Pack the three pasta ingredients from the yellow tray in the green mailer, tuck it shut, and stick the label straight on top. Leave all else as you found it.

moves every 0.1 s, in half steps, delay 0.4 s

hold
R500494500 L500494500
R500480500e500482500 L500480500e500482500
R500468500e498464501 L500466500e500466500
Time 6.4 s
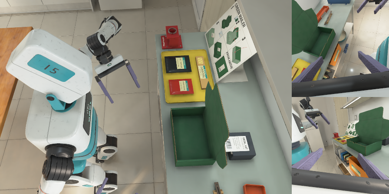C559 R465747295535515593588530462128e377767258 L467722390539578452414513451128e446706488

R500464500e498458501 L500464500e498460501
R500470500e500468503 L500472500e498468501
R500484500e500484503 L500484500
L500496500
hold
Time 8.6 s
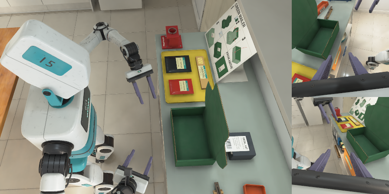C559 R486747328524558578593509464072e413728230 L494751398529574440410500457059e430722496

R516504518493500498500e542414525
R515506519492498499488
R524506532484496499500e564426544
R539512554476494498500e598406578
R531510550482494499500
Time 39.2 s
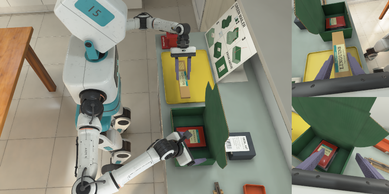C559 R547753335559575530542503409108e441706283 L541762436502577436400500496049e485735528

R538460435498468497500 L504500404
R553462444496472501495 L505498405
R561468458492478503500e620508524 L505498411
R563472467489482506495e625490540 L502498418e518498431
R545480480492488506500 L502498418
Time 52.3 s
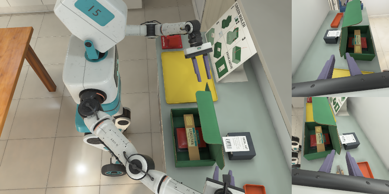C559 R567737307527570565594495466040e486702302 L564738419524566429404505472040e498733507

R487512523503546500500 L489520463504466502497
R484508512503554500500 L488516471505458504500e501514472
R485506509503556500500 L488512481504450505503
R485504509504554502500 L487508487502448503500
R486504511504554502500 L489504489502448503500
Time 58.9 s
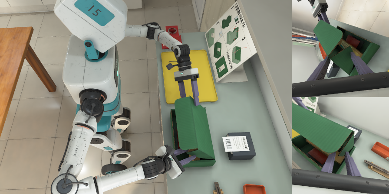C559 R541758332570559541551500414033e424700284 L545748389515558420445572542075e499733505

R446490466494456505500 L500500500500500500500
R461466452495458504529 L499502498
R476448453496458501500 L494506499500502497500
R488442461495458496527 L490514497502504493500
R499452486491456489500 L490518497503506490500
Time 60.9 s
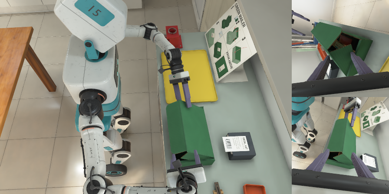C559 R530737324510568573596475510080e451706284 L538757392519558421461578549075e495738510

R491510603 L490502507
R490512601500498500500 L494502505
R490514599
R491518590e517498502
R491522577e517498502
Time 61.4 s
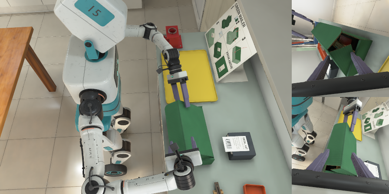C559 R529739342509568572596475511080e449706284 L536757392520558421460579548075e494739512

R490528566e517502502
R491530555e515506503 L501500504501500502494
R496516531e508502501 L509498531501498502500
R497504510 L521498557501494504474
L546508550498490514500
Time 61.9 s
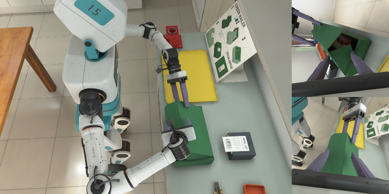C559 R526744367509569572596475512080e453707285 L536757393520558421460578548075e494738512

R500502500 L573520532497486520460
R502502499500498500500 L584526521497484522473
L587528519496482521475
R500502500 L585532513497482520500
R502502499 L580536502498484517490
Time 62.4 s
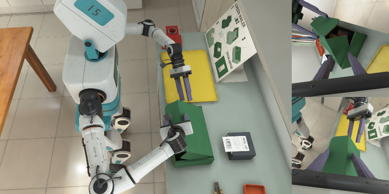C559 R525747372509568573596475512080e455707285 L544758403520560422452575545045e492738517

R510508500 L564544478499490511500
R521516501 L545552457
R527518502 L523546452
R527518502 L504536459
R524520502 L499518478
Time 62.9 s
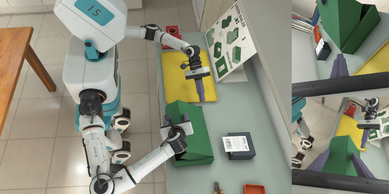C559 R526747372509568573596475512080e455707285 L566767405520561423432565534000e496738507

R523522500
R520524500 L500500500
R517526502 L500500500500498500500
R508530501
R500532500
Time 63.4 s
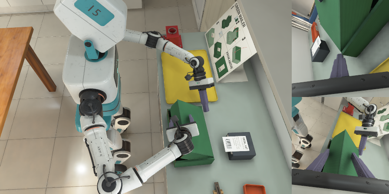C559 R532752373508568573596475513080e461709287 L570776395520561424431564534000e499740495

R493536498
R493534498
R494524499
L502502499
hold
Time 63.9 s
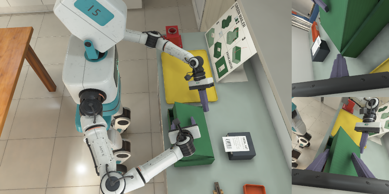C559 R534759373509568573596474512080e463711288 L570776395521561424431565533000e499740495

hold
R485508491500500503508
R471510485500500503517
R463510481
R463510481498498504521
R468516484
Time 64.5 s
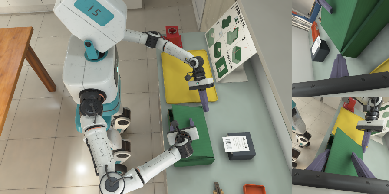C559 R534762373509568573596474512081e462711288 L570777395521561424431564533000e499740495

R474524490
R481530495
R490530497 L501496502
R496528501 L507480510
R498524501 L514460515
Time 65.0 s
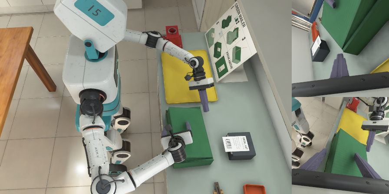C559 R526765369509568573596474513102e454710285 L570777395521561424431564533000e499740495

R500516500 L509434511
R499500498 L498418504500498503500
R499464498 L482426503497488512500
R506426498499500498494 L468448504494476522500
R529422485497504490500 L458470507492470529500
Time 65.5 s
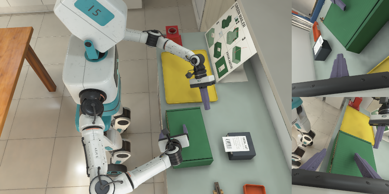C559 R523771368508568573596474513102e452711285 L572772397521561424431565533000e500738496

R555442470495506484486 L455486507492468532500
R575468457495508476500 L455496507492468532500
R586486451494510472491 L455496507492468532500
R588492450494512472500 L453494508492466532500
R589494449492512470492 L453492508490466533500
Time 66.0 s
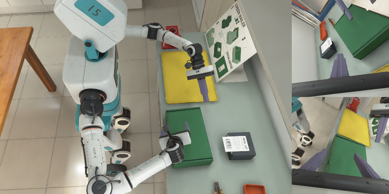C559 R528758365513569571595470512088e452709285 L564755399524562425416552516000e500731505

R589494449492512470500e512498503 L453494508490468533500e489510516
R589492449492512470492e516498505 L453494508493468533500e491510512
R589492449492512470500e519502505 L453494508493468533500
R587498453492512470495 L458494507492470529500
R580510466493510475500 L474498505495482519500
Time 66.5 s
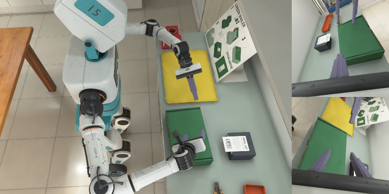C559 R549755353535567565586449506071e454709285 L553753401529564428405527486000e497732511

R571528481495508481500 L491500502498494507500
R554544501
R535552516499502496500
R517534515 L500500500
R504512505
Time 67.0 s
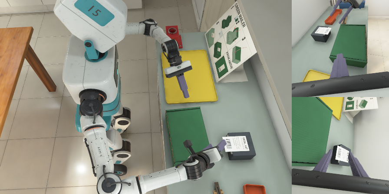C559 R573754340557559557570429503058e461711287 L542752403530567432408501460000e495734514

hold
hold
R510510513
R520520523
R522526526
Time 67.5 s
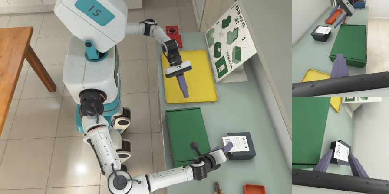C559 R582763342562557555567425502058e467715290 L541752403530567432409500460000e495734514

R523524523
R519518518
R514512512
R506506508
hold
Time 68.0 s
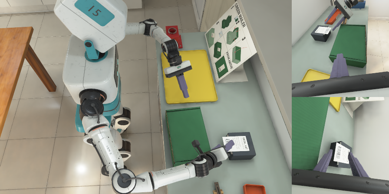C559 R586768346561557555567426502058e473718293 L542752403530567432409500460000e495734514

hold
R502500499500500500460
R502500499500500500460
R500500500500500500460
R498500501500500500460
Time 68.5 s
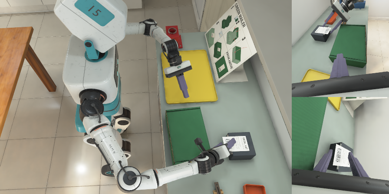C559 R588770349562557555567425502058e475718295 L541752403530567432409500460000e495734514

R508492501500502497476
hold
R500500500
hold
R494506499
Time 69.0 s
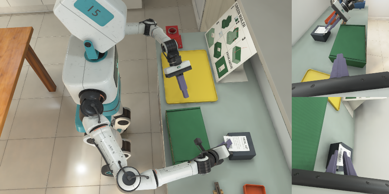C559 R588770349562557555567425502018e475718295 L542752403530567432409500460000e495734514

R497488500
R499468498
R502446499501500494500
R497438500500500487500
R499426498501500482500
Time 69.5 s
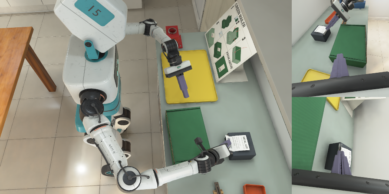C559 R588768349562556555566425502000e474718295 L542752403530567432409500460000e495734514

R491428502500498480500
R456452511500498487500
R417478523501498494500
R400490527502496499500
R398492528501494502500
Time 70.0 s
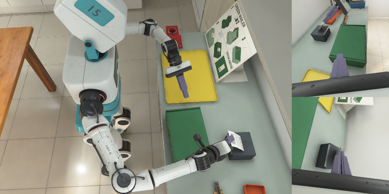C559 R588752349568549555558418501000e471715292 L541752403530567432409500460000e495734514

R398492528501494502500
R398492528500494500500
R400494527
R404498526501496502500
R415510520501496502500e435488497
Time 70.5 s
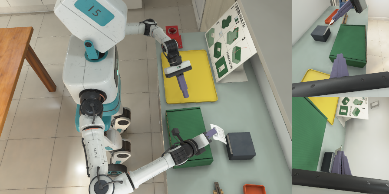C559 R565746355568546557554416503000e453710285 L541752403530567432408500460000e495734514

R433522514
R463516508
hold
hold
R500500500500498500500
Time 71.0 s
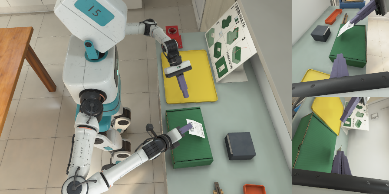C559 R539746361567546558554416504000e432704283 L541752403530567432408500460000e495734514

R500500500500498500500
hold
hold
R497518502 L505508471
R494536505 L509514443500498500500
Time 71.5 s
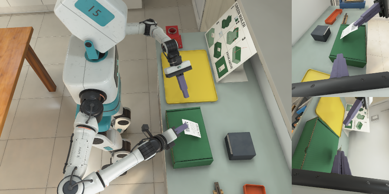C559 R536748362566546559554416505000e428704283 L541752403530567432409500460000e495734514

R490544503 L510516431
R487542500 L510516434500498500500
R487540500 L511516436500498500500
R489538499 L510514434500498500500
R489536499 L510516434
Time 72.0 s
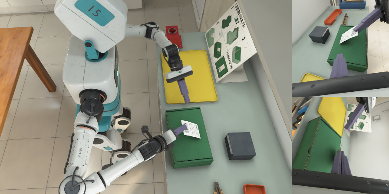C559 R535753362566546559554416505000e429704283 L543754395530567432409500459000e497735509

R489530499 L511516436499496498500
R493518498 L510522441
R499506498 L509528450
L508532458
L506530468
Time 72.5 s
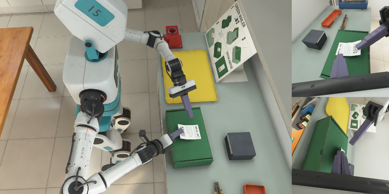C559 R532764362566546559554416505000e430704283 L546759377531567433409500458000e502736492

L503528480
R500500500500500500514 L501524492
L500512497
hold
L500512500
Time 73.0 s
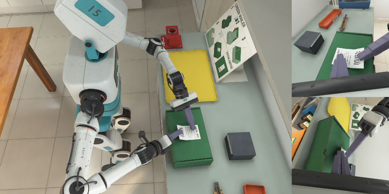C559 R531765362566546559554416505000e430704283 L548767364532567433410500457000e501738479

L504510502
L520510503
R502500499 L532510496
L527510482
L511510469
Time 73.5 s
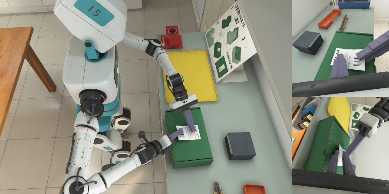C559 R531765362566546559554416505014e430704283 L548768364533566432410500457000e501739478

L491510469
L476510478
L465510487
R498500497 L458510495
R485498484 L456510499
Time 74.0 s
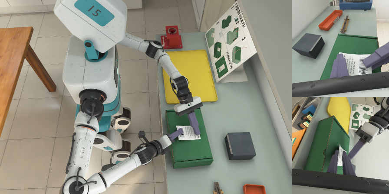C559 R531765362566546559554416505014e430704283 L552768357532566432410500457000e501737471

R472496471498500501500 L456512499
R470488458 L453512498
R476482443 L456510499
R491472429 L460510508
R499466417 L465510517
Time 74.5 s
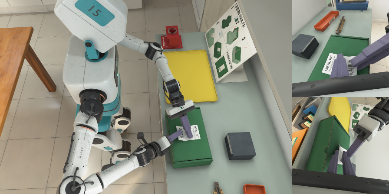C559 R528765359566546559554416505014e423705284 L541768355533566432410500457000e500739472

R504462414501500502500 L480510530
R509462413504502505509 L495510539
R519468423507506520500 L517510535
R526474435514510535518 L534508522
R531480448516512543500 L544508511
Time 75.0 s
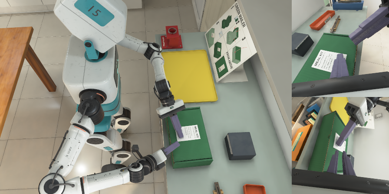C559 R525757341566547559554416505014e409709287 L531768357533566432410500457000e499742474

R533480454515512546523 L545508509
R533482457517514548500 L544502511
R531482458518514547509 L542494515
R531480458517514545500 L527470525503500500500
R526480462515514542500 L508448540503500498513
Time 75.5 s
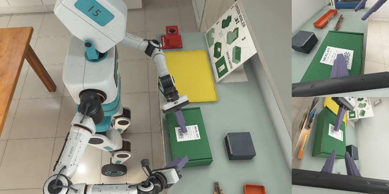C559 R530749322556557560575435492041e416707285 L538768363533566432410500457000e500741480

R516488478508508527500 L488446563505500494500
L472456582507498490526
L464462591507498487500
L462464592510498487534
L464464594510498487500
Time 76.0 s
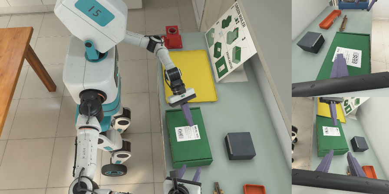C559 R538744311536567565593475474050e441706283 L544759372534567434410503457000e502735487

L464466594510500487512
L462466595510500487500
L464468588509498488500
L480480553
L495494516504500499500
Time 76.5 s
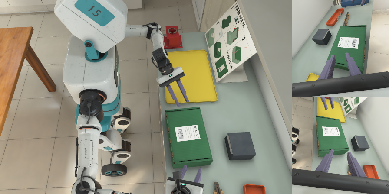C559 R538744311536567565593475474050e441706283 L535750396543567440412517456048e500732504

L500500500503500500500
hold
hold
hold
hold
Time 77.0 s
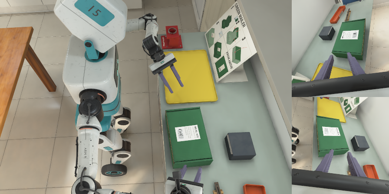C559 R538744311536567564593475474050e441706283 L529744410549567444414526456050e495728518

hold
hold
hold
hold
hold
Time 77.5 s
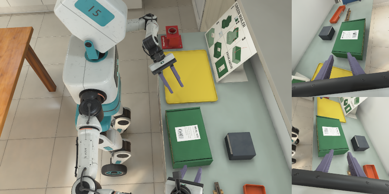C559 R538744311536567564593475474050e441706283 L529744410548567444414526456050e495728518

hold
hold
hold
hold
hold
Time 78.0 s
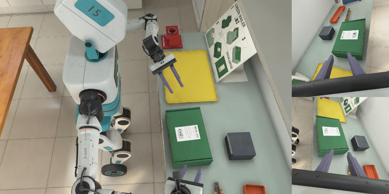C559 R538744311536567564593475474050e441706283 L529744410548567444414526456050e495728518

done
